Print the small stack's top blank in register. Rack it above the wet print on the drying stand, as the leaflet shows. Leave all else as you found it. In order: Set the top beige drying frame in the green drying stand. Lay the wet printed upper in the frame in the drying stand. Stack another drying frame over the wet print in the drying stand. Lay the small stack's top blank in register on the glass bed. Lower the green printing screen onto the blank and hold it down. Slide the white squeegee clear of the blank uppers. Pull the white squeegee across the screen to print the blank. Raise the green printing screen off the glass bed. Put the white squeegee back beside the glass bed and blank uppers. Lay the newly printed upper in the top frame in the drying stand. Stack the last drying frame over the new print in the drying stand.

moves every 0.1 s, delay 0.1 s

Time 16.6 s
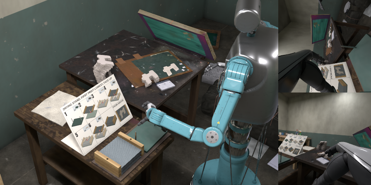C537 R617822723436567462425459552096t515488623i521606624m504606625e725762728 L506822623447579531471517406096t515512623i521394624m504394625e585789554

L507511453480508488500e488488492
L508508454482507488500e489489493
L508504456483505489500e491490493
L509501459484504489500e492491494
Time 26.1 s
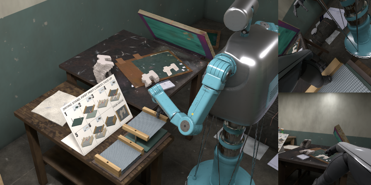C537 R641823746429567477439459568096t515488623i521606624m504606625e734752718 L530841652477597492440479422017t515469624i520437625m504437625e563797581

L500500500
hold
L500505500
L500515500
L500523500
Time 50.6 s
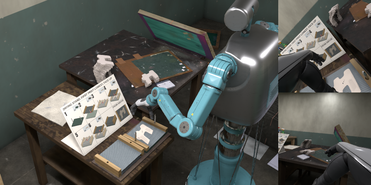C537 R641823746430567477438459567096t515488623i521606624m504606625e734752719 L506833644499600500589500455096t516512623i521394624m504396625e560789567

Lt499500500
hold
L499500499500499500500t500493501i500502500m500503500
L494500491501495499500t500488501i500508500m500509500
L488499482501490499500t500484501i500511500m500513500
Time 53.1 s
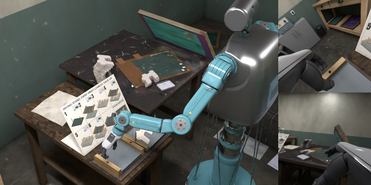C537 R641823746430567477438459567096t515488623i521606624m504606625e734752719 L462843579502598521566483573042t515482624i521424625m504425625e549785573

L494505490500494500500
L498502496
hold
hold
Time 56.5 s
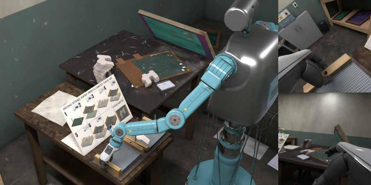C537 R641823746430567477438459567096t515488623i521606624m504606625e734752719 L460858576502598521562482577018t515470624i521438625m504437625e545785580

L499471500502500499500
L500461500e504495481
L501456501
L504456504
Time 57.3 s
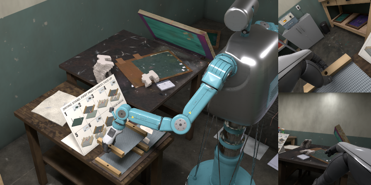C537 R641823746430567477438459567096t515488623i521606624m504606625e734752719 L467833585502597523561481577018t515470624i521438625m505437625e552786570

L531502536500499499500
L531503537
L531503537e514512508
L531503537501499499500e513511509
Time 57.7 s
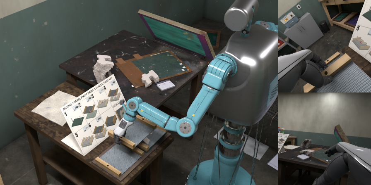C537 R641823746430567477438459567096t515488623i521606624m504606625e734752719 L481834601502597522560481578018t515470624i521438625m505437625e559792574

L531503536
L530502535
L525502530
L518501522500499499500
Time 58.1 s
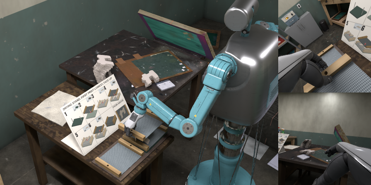C537 R641823746430567477438459567096t515488623i521606624m504606625e734752719 L493835615502597523559481578018t515470624i521438625m505437625e564797579

L511501513
L505500506
hold
L500500500501500500500
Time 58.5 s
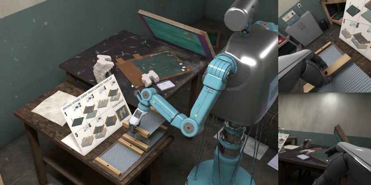C537 R641823746430567477438459567096t515488623i521606624m504606625e734752719 L496835618502597522559481579018t515470624i521438625m505437625e565798581

hold
hold
L499504500501500499500
L499508500t503479493
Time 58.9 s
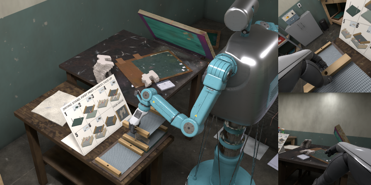C537 R641823746430567477438459567096t515488623i521606624m504606625e734752719 L496836618502597523558480579018t515470624i521438625m505437625e566798581

L499510500
L500510500
L500510500
L500509500
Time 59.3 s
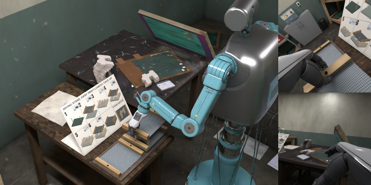C537 R641823746430567477438459567096t515488623i521606624m504606625e734752719 L496840618503597524558479578017t516470624i521438625m505437625e566798581

L500505500
hold
L500500499
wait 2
L500510499
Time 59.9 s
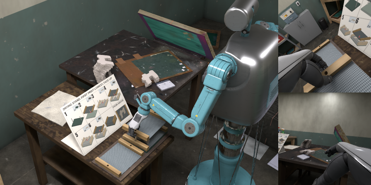C537 R641823746430567477438459567096t515488623i521606624m504606625e734752719 L496841618503597524558479578018t516470624i521438625m505437625e567799582

L500520499e503501498
L500526499500501501500
L500525499
L500520499
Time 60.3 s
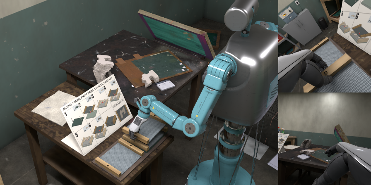C537 R641823746430567477438459567096t515488623i521606624m504606625e734752719 L496850619502597523559480578017t516470624i521438625m505438625e568799582

L500515499
L500512499i499509497m500505499
hold
hold
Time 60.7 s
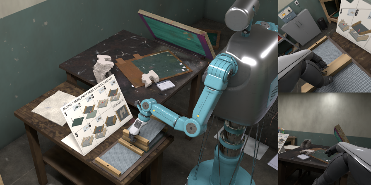C537 R641823746429567477439459567096t515488623i521606624m504606625e734752719 L496852618501597524560480578017t516472624i521440624m505440624e569799582

L501507499
L502502499
L501497500
L501493500500499500500
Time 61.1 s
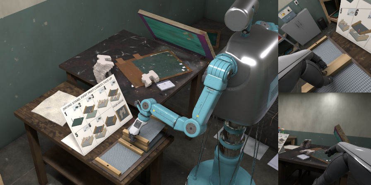C537 R641823746430567477438459567096t515488623i521606624m504606625e734752719 L496852618502597524559480578017t516471624i520440624m505439625e569800582

L500489501t501478493i500510497m500506497
L499487501
L499490501
hold
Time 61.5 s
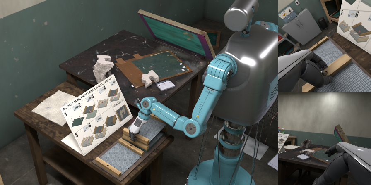C537 R641823746430567477438459567096t515488623i521606624m504606625e734752719 L496849619501597524559480578017t516471625i521439625m504438625e569799582

L500496499
hold
hold
hold
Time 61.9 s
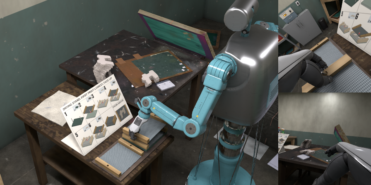C537 R641823746430567477438459567096t515488623i521606624m504606625e734752719 L496848619501597524559480578017t516471625i521439625m504438625e568799582

L500501500
L500503500
L500505500
L500505500
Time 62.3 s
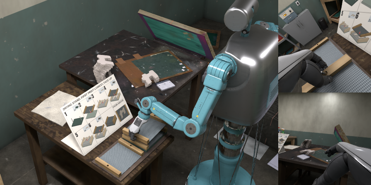C537 R641823746430567477438459567096t515488623i521606624m504606625e734752719 L496849618501597523559480578017t516470625i521439625m504438625e569799582

L500505501
L501505501
L501503501t502480493i499512495m500508497
hold
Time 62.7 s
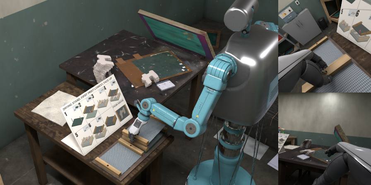C537 R641823746430567477438459567096t515488623i521606624m504606625e734752719 L495851618501597524559480578017t516470624i521438625m504437625e569800582

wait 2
L501501501500500500500t501490497i500506498m500504498
Lt500501500i501500500m500501500
Li500499500m500499500
Lt500502500i500499500m500498500
Lt500502500i499498500m500498500
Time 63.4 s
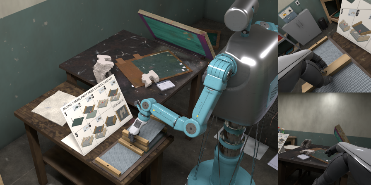C537 R641823746430567477438459567096t515488623i521606624m504606625e734752719 L495852618501597524559480578020t515471625i521436625m504436626e569800582

Lt500503500i500498500m500497500
Lt500507500i500491500m500492500
Li501490500m500492500
Li501493501m500495500
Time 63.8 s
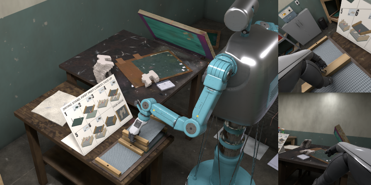C537 R641823746430567477438459567096t515488623i521606624m504606625e734752719 L496852619501597524559480578031t515476625i521430625m504430625e569800582

Li500499501m500499500
L500494500i500502500
L500483500
L500470500e493495494
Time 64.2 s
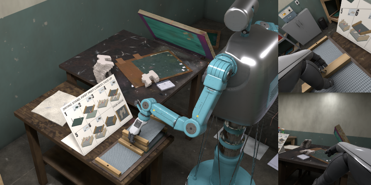C537 R641823746430567477438459567096t515488623i521606624m504606625e734752719 L496850619501597524559480578037t515479624i521427626m504427626e569800582

L500459500
L502462504499505500500
L507476510498512501500
L510489515498516502500
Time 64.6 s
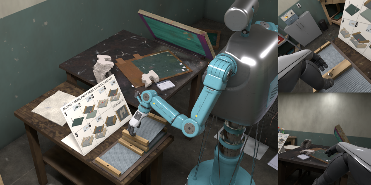C537 R641823746430567477438459567096t515488623i521606624m504606625e734752719 L496835620501597523563481576036t515479624i521428625m504427626e566797579

L511496516498518502500
L511498516498518502500
L511500515498518503500
L511500515498519503500
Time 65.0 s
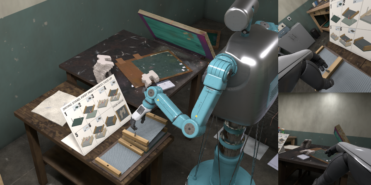C537 R641823746430567477438459567096t515488623i521606624m504606625e734752719 L501833626503598519581486558036t515479624i521428625m504427626e567797576

L511499516498519503500
L511499516499518502500e498495490
L511500516499518502500
L511500516498518503500
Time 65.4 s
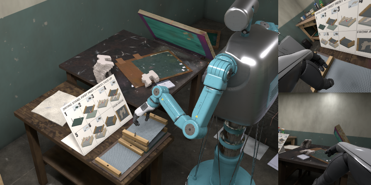C537 R641823746430567477438459567096t515488623i521606624m504606625e734752719 L506833633504599515594491534036t515479624i521428625m504427626e567795572

L511500516498518503500
L512500516498518502500
L512501516498518502500
L511502515498518503500
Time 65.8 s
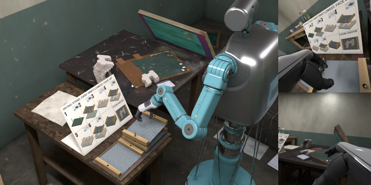C537 R641823746430567477438459567096t515488623i521606624m504606625e734752719 L511833639504599510600496508036t515479624i521428625m504427626e566794570

L511502516499519503500
L511502516499519502500
L511503516498518502500
L511504515498518503500
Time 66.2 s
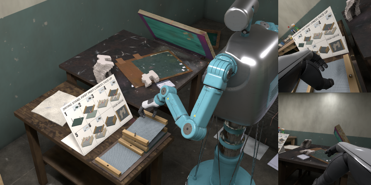C537 R641823746430567477438459567096t515488623i521606624m504606625e734752719 L516834646502600507598499481036t515479624i521428625m504427626e564792569

L511504515498518503500e492495497
L512504516498518502500
L512504516498518502500
L510504514499517502500
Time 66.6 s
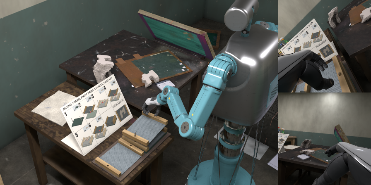C537 R641823746430567477438459567096t515488623i521606624m504606625e734752719 L520836652499600503590502456036t515479624i521428625m504427626e561791569

L508503511499514502500
L506502508499509501500
hold
hold
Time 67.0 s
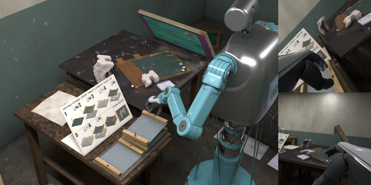C537 R641823746430567477438459567096t515488623i521606624m504606625e734752719 L523837656497600502580503441036t515479624i521428625m504427626e560790569

hold
L500506499
L500511499
L501513500
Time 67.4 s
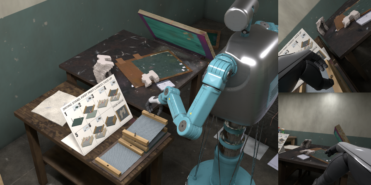C537 R641823746430567477438459567096t515488623i521606624m504606625e734752719 L523839656497600502581503441036t515479624i521428625m504427626e560791569

L500510500
L500508500
L500505500
L500506500
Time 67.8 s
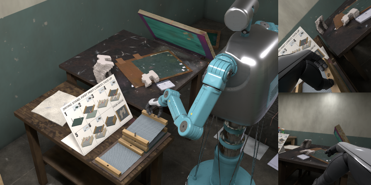C537 R641823746430567477438459567096t515488623i521606624m504606625e734752719 L524842656497600502581503441037t515479624i521428625m504427626e561791569

L500508499
L500510499
L500512499t501499500
L500513498
L500515498
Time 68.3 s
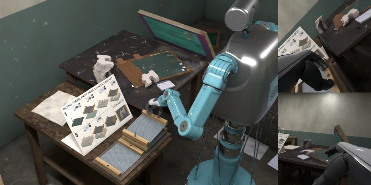C537 R641823746430567477438459567096t515488623i521606624m504606625e734752719 L524842657498600502580503441038t514480624i521428625m504427625e561791570

L500515498500500501500t502498501
Lt502496500i500502500m500502499
Lt502490499i500505499m500504499
Lt503485497i500509498m500505498
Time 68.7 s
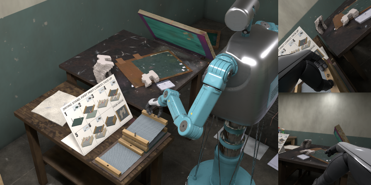C537 R641823746429567477438459567096t515488623i521606624m504606625e734752719 L524842657498600502580502440037t513480624i521429625m504429625e561791570

Lt503484497i500509498m500504499
L499514498499499500500t503487498i500505499
L497514500498499499500t502502502i500492502m500496502
L496514500498500497500i500490502
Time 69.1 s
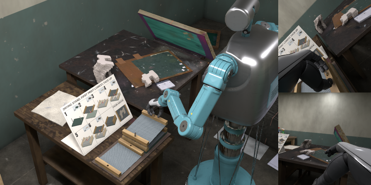C537 R641823746429567477439459567096t515488623i521606624m504606625e734752719 L524842657501600500580500441028t513478623i521437623m504432624e560791571

L497514500497500497500t503502502i500487503
Li500486503m500495501
L501515497501499503500i500484503m500494501
L501515496504499506500t504499501i501482503m500493502
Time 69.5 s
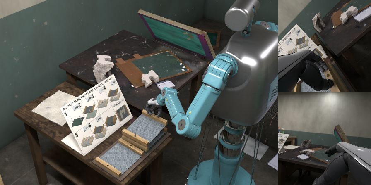C537 R641823746429567477439459567096t515488623i521606624m504606625e734752719 L523842657501600499580499440034t513481624i521435624m504429625e559791572

L502516496504500506500i501482503
Lt504498501m500500501
Lt504497501i500503500m500502500
Li500509499m500502499
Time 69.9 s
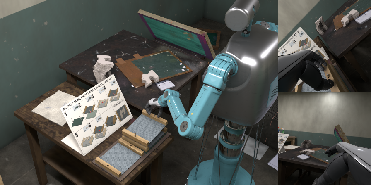C537 R641823746429567477439459567096t515488623i521606624m504606625e734752719 L523842657497600503580504440043t514481625i522418627m504427626e561791570

L498501500500500500500t505497500i500509499
hold
L498501502t504498500
Lt499500500
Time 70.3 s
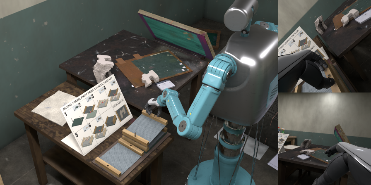C537 R641823746430567477438459567096t515488623i521606624m504606625e734752719 L523842657498600502580503440036t518478625i522427626m504428625e561791570

Lt498500500
L500501500501500500500t498495500i500506500m500505501
L501499499501500498500m500510501
L501498498501499498500t499494500i500506500m500505500
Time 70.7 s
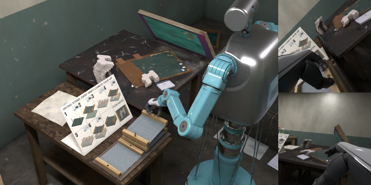C537 R641823746430567477438459567096t515488623i521606624m504606625e734752719 L523842657499600503580503440028t516475625i522431626m504432626e561791569

L501497498502499498500t499494499i500506499m500506499
L501498498501500498500t500495499m500502499
L501500499t501486496i499510497m500506498
L500502500t500499500i499500500m500501500
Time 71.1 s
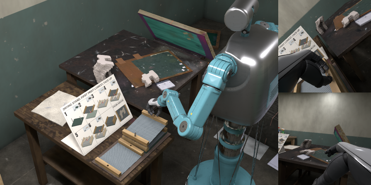C537 R641823746430567477438459567096t515488623i521606624m504606625e734752719 L524841656502600505580502441014t516467624i521438624m504437625e561790568

L500503500t500491497i499506499m500503499
L500504500501500500500t499506502i500497502m500499501
L500505500t500498500i500502500m500501500
L500506500501499501500t499506502i501497501m500498501
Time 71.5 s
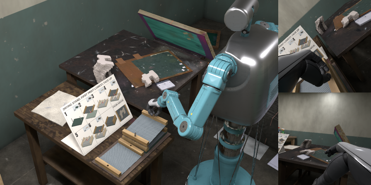C537 R641823746430567477438459567096t515488623i521606624m504606625e734752719 L524842656502600506580502441010t515465623i521440625m504439625e561790568

L501506499501499502500t500505501
L501506500501500502500
L500505500501500502500t500502500
L500505500500500500500
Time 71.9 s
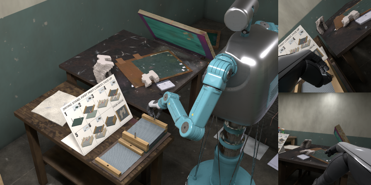C537 R641823746430567477438459567096t515488623i521606624m504606625e734752719 L524845656499600507581505441016t515469624i521438625m504437625e563791568

L500504500499500498500
L499503501498500497500
L499503501497500496500
L499503501
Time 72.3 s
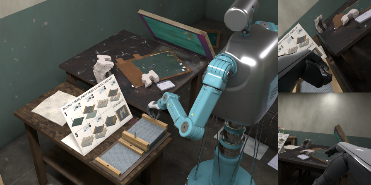C537 R641823746430567477438459567096t515488623i521606624m504606625e734752719 L524846657503600505581500441016t515469624i521438625m504437625e562792569

L500503500
L500503499
L500503499501500501500
L500502500501500502500
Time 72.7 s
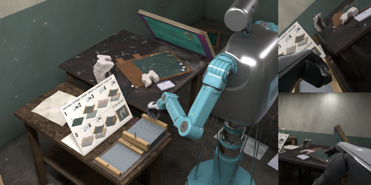C537 R641823746430567477438459567096t515488623i521606624m504606625e734752719 L524847656503600504581500441016t515469624i521438625m504437625e562792569

L501501500
hold
hold
hold
L500488500t500506500i500494500m500494500
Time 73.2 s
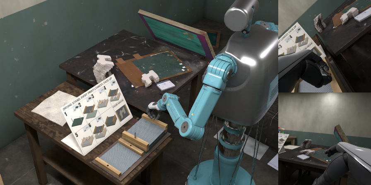C537 R641823746430567477438459567096t515488623i521606624m504606625e734752719 L524848656502600505581501441016t515469624i521438625m504437625e563792569

L499475500t500512500i500488500m500488500
L497466501501501501500
L494463502503501503500
L484467504506502508500
